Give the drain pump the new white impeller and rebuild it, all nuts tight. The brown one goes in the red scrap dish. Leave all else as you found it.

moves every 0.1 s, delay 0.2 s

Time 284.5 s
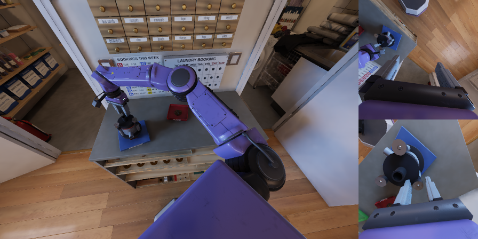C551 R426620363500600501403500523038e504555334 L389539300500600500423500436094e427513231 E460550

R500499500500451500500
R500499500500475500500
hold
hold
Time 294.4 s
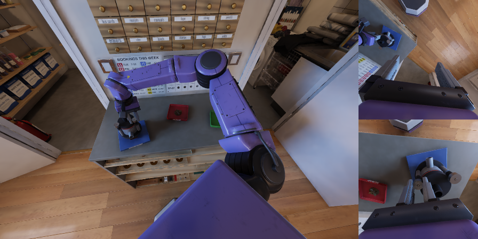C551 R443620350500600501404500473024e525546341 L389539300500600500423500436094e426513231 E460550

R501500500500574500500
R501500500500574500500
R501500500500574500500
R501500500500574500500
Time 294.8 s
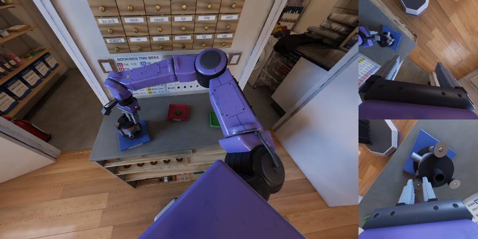C551 R443620350500600500418500558024e524546341 L389539300500600500423500436094e427513231 E460550

R501500500500574500500
R501500500500574500500
R501500499500575500500
R501500499500575500500
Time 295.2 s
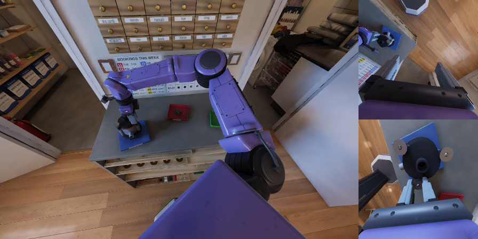C551 R443620350500600500492500600024e524546341 L389539300500600500423500436094e427513231 E460550

R500500499500575500500
R500500500500574500500
R500500500500575500500
R500500500500575500500e500497499
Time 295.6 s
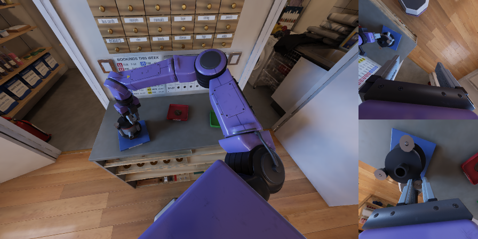C551 R443620350500600500572500569023e524546341 L389539300500600500423500436094e426513231 E460550

R500500500500575500500
R500500500500575500500
R501500500500575500500
R501500500500571500500
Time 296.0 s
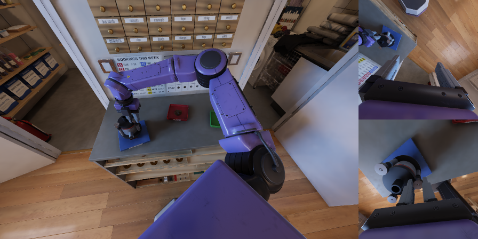C551 R443620350500600500599500488025e524546341 L389539300500600500423500436094e427513231 E460550

R501500500500551499500
R501500500
hold
R501500500500502500500
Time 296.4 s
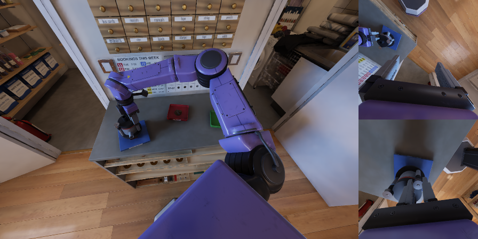C551 R443620350500600500565500424024e525546341 L389539300500600500423500436094e427513231 E460550

hold
R501500500500503500500
R501500500500512500500
R501500500500521500500
R501500499500520500500
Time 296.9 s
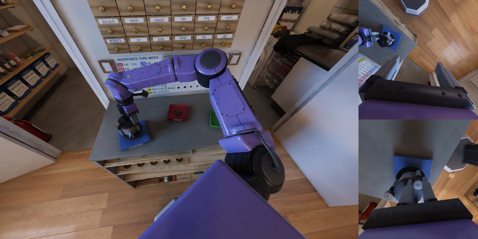C551 R443620350500600500562500422023e525546341 L389539300500600500423500436094e427513231 E460550

R500500499500512500500
hold
hold
R500500499500501500513
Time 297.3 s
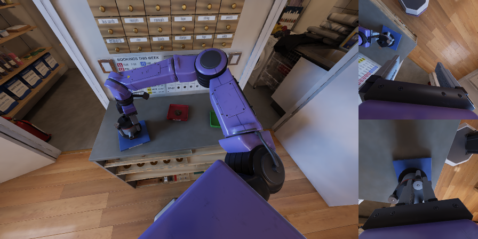C551 R443620350500600500547500412024e525546341 L389539300500600500423500436094e427513231 E460550

hold
hold
R500500500500501500500
R500499500
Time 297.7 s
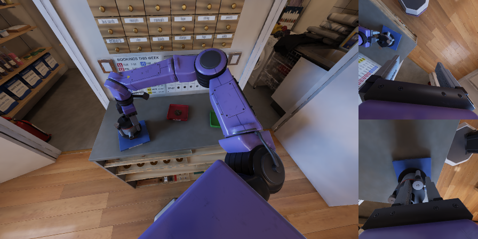C551 R443620350500600500546500411037e524546341 L389539300500600500423500436094e427513231 E460550

R500493500
R500486500
R500475500
R501467499500499500540
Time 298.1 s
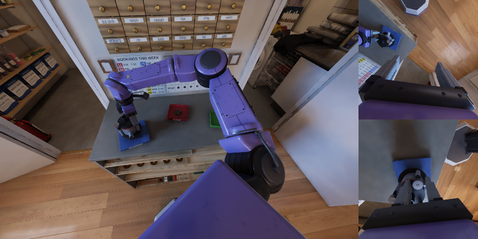C551 R443619350500600500546500411037e524545341 L389539300500600500423500436094e427513231 E460550

R504458491500495500540
R508454482500491500540
R511458475500487500517
R511468475500487500500
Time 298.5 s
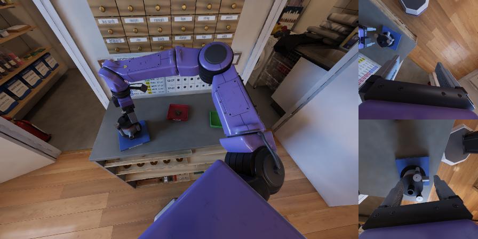C551 R444607348500600500548500412089e526541339 L389539300500600500423500436094e427513231 E460550

R508483482500490499500
hold
hold
hold
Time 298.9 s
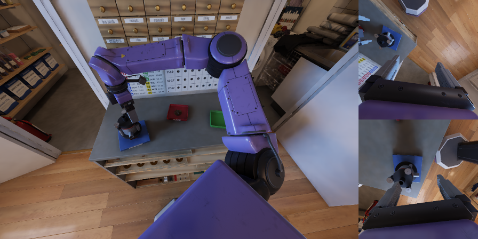C550 R447597341499600500560501420094e530535337 L389539300500600500423500436094e426513231 E460550

R500500500
hold
hold
hold
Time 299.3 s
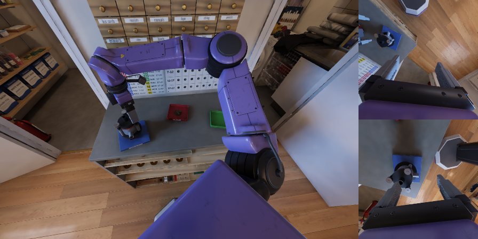C551 R447597341500600500560500420094e531534336 L389539300500600500423500436094e427513231 E460550

hold
hold
hold
hold
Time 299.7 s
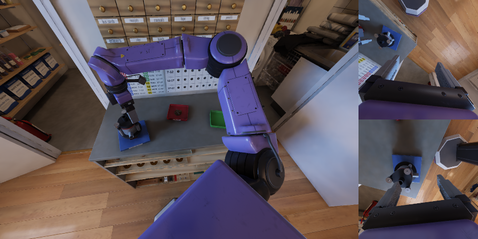C551 R447597341500600500560500420094e530534336 L389539300500600500423500436094e427513231 E460550

hold
hold
hold
hold
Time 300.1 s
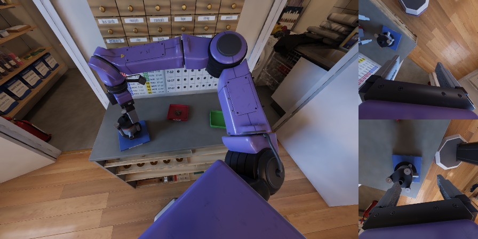C551 R447597341500600500560500420094e530534336 L389539300500600500423500436094e426513231 E460550

done
